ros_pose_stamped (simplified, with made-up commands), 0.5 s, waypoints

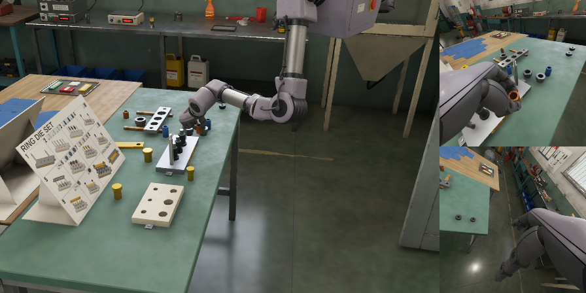R 449 -425 376, 0 0 -100, 100 0 0, 96, tips 15 -12 123, 26 105 124, 5 106 125, -16 106 122, -40 102 103. L 388 263 135, 0 -46 -89, -100 0 0, 17, tips 15 -30 124, 22 -62 125, 5 -63 126, -12 -42 56, -28 -39 51. Base. Camera -608 1380 869, 55 -68 -48, -78 -63 2
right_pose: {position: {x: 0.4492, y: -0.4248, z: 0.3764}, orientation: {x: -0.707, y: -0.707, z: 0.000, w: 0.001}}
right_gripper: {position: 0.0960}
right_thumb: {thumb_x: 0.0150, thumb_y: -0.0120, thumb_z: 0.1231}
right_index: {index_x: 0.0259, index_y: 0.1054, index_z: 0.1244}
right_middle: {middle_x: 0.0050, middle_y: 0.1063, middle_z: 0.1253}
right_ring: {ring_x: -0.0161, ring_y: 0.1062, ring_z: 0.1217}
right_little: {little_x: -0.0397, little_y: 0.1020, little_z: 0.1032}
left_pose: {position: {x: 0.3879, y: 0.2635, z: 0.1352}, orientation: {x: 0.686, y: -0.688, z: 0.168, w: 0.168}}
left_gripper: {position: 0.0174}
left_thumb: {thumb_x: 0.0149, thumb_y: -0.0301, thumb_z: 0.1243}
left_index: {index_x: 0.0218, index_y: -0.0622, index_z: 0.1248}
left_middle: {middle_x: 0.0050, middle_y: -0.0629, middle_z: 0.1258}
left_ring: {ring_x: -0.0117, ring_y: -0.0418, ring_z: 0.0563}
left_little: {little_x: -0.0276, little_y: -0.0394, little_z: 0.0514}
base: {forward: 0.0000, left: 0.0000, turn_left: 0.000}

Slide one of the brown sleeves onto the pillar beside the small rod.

right_pose: {position: {x: 0.4492, y: -0.4249, z: 0.3765}, orientation: {x: -0.707, y: -0.707, z: 0.000, w: 0.000}}
left_pose: {position: {x: 0.3977, y: 0.3658, z: 0.1877}, orientation: {x: 0.690, y: -0.691, z: 0.150, w: 0.153}}
left_gripper: {position: 0.0025}
left_thumb: {thumb_x: 0.0181, thumb_y: -0.0600, thumb_z: 0.1123}
left_index: {index_x: 0.0208, index_y: -0.0490, index_z: 0.1199}
left_middle: {middle_x: 0.0050, middle_y: -0.0475, middle_z: 0.1193}
left_ring: {ring_x: -0.0115, ring_y: -0.0418, ring_z: 0.0562}
left_little: {little_x: -0.0274, little_y: -0.0395, little_z: 0.0513}
base: {forward: 0.0001, left: 0.0000, turn_left: 0.000}
